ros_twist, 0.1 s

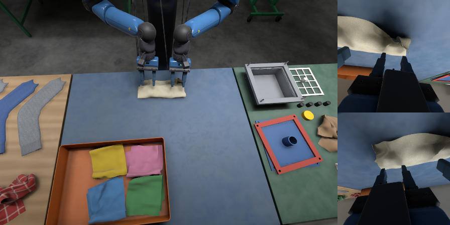R 311 -57 64, 47 -1 -88, 1 100 0, 44. L 312 91 64, 47 0 -88, 1 100 1, 44. Base. Camera 738 10 704, -39 5 -92, 0 100 6

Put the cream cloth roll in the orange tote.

right_twist: {linear: {x: 0.039, y: 0.000, z: -0.008}, angular: {x: 0.00, y: 0.00, z: 0.00}}
right_gripper: {position: 0.044}
left_twist: {linear: {x: 0.044, y: 0.002, z: -0.012}, angular: {x: 0.00, y: 0.00, z: 0.00}}
left_gripper: {position: 0.044}
cmd_vel: {linear: {x: 0.000, y: 0.000}, angular: {z: 0.00}}
